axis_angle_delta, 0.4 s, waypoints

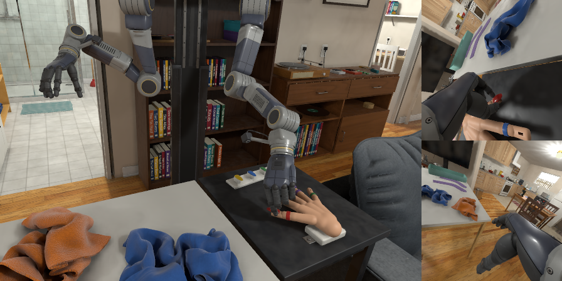R 227 -432 232, 36 15 -92, 87 -42 27, 96, tips 15 -12 123, 21 106 124, 4 106 125, -13 107 122, -28 104 102. L 633 145 43, 18 18 -97, -83 55 -5, 5, tips 15 -32 124, 15 -60 126, 6 -44 70, -10 -41 62, -21 -39 56. Base. Camera 1216 -168 510, -89 19 -41, 18 98 6

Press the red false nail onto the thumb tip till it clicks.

right position: 0.0 0.0 0.0
left position: 0.0 0.0 0.2; gripper: 0.0; thumb: 0.0 -0.4 -0.1; index: 0.0 0.4 -0.1; middle: 0.0 0.0 -0.1; ring: 0.0 0.0 -0.1; little: 0.0 -0.1 -0.1
base: 0.0 0.0 0.0
